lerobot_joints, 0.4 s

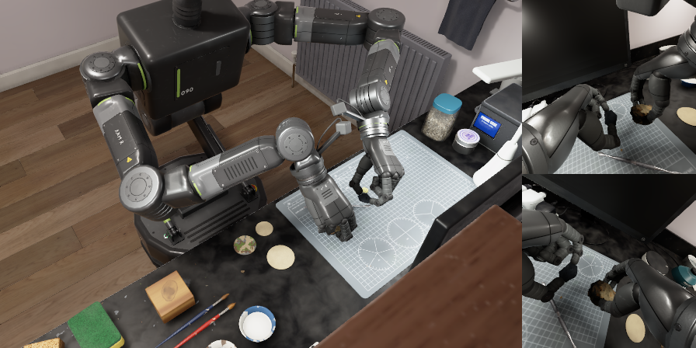R joints 94 13 -62 85 -136 90 -112, 649 18 66, -2 19 -98, 100 -7 -4, 29, tips 15 24 125, 25 68 126, 6 67 125, -10 42 56, -22 42 51. L joints 108 48 -91 105 54 -40 75, 651 101 82, 19 -48 -86, -96 7 -26, 17, tips 17 -22 107, 17 -64 108, 6 -44 68, -10 -41 60, -22 -41 55. Torso joints 100. Camera 972 -411 794, -54 39 -74, 59 81 0
{"right_j1.pos": 94.2, "right_j2.pos": 12.7, "right_j3.pos": -62.4, "right_j4.pos": 85.2, "right_j5.pos": -135.6, "right_j6.pos": 89.7, "right_j7.pos": -112.0, "right_grip.pos": 30, "right_thumb_x.pos": 14.6, "right_thumb_y.pos": 23.5, "right_thumb_z.pos": 124.7, "right_index_x.pos": 24.6, "right_index_y.pos": 67.5, "right_index_z.pos": 125.9, "right_middle_x.pos": 5.9, "right_middle_y.pos": 67.1, "right_middle_z.pos": 125.1, "right_ring_x.pos": -10.0, "right_ring_y.pos": 42.0, "right_ring_z.pos": 56.2, "right_little_x.pos": -21.6, "right_little_y.pos": 42.0, "right_little_z.pos": 51.0, "left_j1.pos": 108.4, "left_j2.pos": 48.4, "left_j3.pos": -90.6, "left_j4.pos": 105.0, "left_j5.pos": 54.4, "left_j6.pos": -40.4, "left_j7.pos": 75.4, "left_grip.pos": 18, "left_thumb_x.pos": 16.9, "left_thumb_y.pos": -21.6, "left_thumb_z.pos": 106.8, "left_index_x.pos": 17.4, "left_index_y.pos": -64.3, "left_index_z.pos": 108.5, "left_middle_x.pos": 6.1, "left_middle_y.pos": -43.7, "left_middle_z.pos": 67.8, "left_ring_x.pos": -9.7, "left_ring_y.pos": -41.0, "left_ring_z.pos": 60.1, "left_little_x.pos": -21.5, "left_little_y.pos": -40.7, "left_little_z.pos": 54.7, "t1.pos": 100.1}

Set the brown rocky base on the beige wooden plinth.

{"right_j1.pos": 94.5, "right_j2.pos": 12.2, "right_j3.pos": -62.6, "right_j4.pos": 85.1, "right_j5.pos": -136.3, "right_j6.pos": 90.4, "right_j7.pos": -111.0, "right_grip.pos": 15, "right_thumb_x.pos": 17.6, "right_thumb_y.pos": 39.5, "right_thumb_z.pos": 120.7, "right_index_x.pos": 22.6, "right_index_y.pos": 57.5, "right_index_z.pos": 122.9, "right_middle_x.pos": 5.7, "right_middle_y.pos": 60.6, "right_middle_z.pos": 123.0, "right_ring_x.pos": -10.0, "right_ring_y.pos": 43.0, "right_ring_z.pos": 55.2, "right_little_x.pos": -21.2, "right_little_y.pos": 42.1, "right_little_z.pos": 50.9, "left_j1.pos": 108.2, "left_j2.pos": 42.1, "left_j3.pos": -90.3, "left_j4.pos": 103.9, "left_j5.pos": 50.1, "left_j6.pos": -43.3, "left_j7.pos": 81.3, "left_grip.pos": 15, "left_thumb_x.pos": 16.2, "left_thumb_y.pos": -23.4, "left_thumb_z.pos": 105.2, "left_index_x.pos": 17.7, "left_index_y.pos": -60.3, "left_index_z.pos": 106.9, "left_middle_x.pos": 6.1, "left_middle_y.pos": -43.7, "left_middle_z.pos": 68.4, "left_ring_x.pos": -9.8, "left_ring_y.pos": -41.2, "left_ring_z.pos": 59.8, "left_little_x.pos": -21.3, "left_little_y.pos": -40.6, "left_little_z.pos": 54.7, "t1.pos": 99.3}
